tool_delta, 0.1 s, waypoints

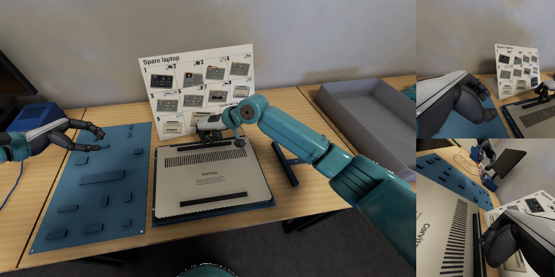R -11 472 375, -13 99 5, -93 -14 35, 0, tips 21 44 80, 17 48 124, 6 44 75. L -309 370 295, 75 65 12, 16 -1 -99, 30, tips 15 -25 124, 21 -70 125, 4 -69 125. Base. Camera 530, 0 77 63, 100 0 0

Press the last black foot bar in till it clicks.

R500495517500500501500t500501501i500500500m500500500 L500500500499501500501t500500500i500499500m500500500 B500500500
